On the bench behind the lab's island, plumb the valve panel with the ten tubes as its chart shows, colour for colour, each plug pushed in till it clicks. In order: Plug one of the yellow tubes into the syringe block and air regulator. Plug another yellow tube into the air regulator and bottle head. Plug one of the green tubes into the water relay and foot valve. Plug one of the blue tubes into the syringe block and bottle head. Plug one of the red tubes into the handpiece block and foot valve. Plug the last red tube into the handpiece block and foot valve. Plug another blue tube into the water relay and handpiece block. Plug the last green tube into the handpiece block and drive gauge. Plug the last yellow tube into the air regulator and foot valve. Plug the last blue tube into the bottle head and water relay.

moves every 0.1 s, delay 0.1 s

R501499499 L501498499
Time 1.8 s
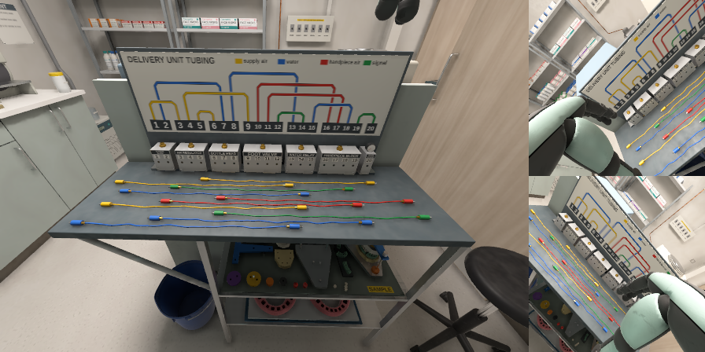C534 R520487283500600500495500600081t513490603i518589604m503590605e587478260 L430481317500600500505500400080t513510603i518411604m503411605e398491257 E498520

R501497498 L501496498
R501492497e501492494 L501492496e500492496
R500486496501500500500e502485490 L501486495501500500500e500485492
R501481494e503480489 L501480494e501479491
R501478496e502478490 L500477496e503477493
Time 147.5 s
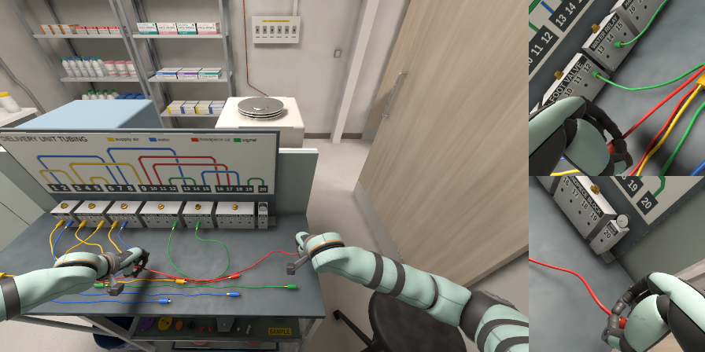C538 R525633334500600500484500599000t515532590i516545592m506537553e599597282 L403644327500600500481500402000t515469590i516455591m506463554e367564248 E500538

R465493521501494500500 L464479528500504500500
R465492521501494500500e471493524 L463479529500504500500
R466492519501494501500 L463479528500504500500
R469493518500494501500 L465480527500504500500
R474494515500495501500 L472483522501504500500
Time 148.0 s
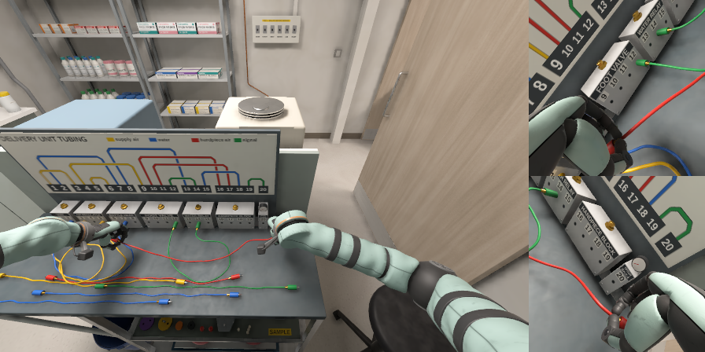C538 R505630345500600500473500596000t515532590i516545592m506537553e583595295 L382633342500600499473499404000t515469590i516455591m506462553e368552257 E500538

R482495510501497501500 L480486516501503500500
R490496505501498500500 L489491509
L497495503
hold
hold
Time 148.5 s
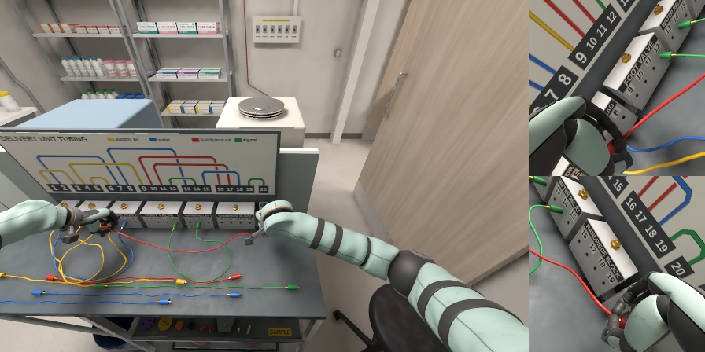C538 R498629349501600500469500595000t515532590i516545592m506537553e575592299 L374629349501600500470500405000t515469590i516455591m506462553e369555260 E500538

hold
hold
hold
B500506500
B500516500
B501527499
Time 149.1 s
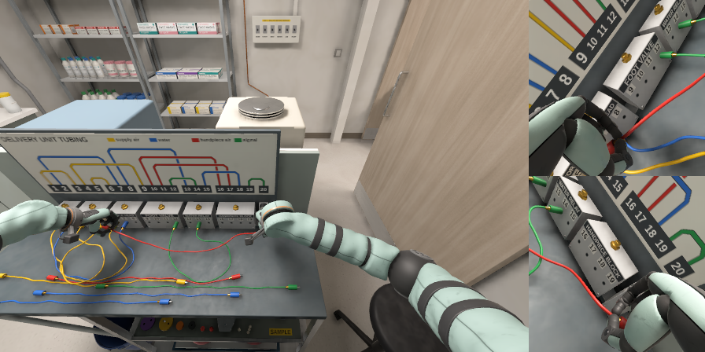C538 R497629349500600500469500595000t515532590i516545592m506537553e574592299 L373628349500600500470500405000t515469590i516455591m506462553e368555260 E500538

B501538499
R494499500 B501547499
B502553499
B502558499
L501498499500501500500 B502560498
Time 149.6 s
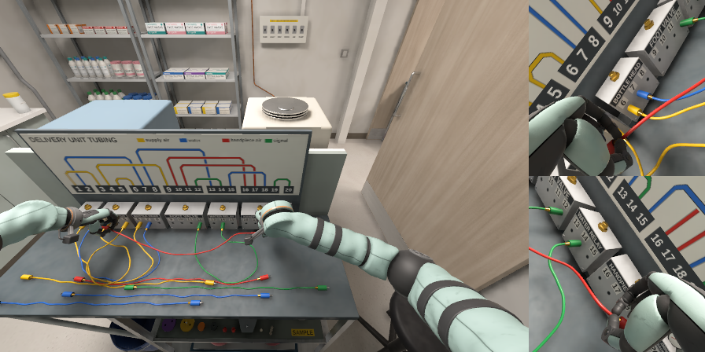C538 R498629349501600500469500595000t515532590i516545592m506537553e578592300 L374629349500600500470500405000t515469590i516455591m506462553e373555261 E500538

B502560498
R502498499 B501559499
B501555499
B501549499
B501541499
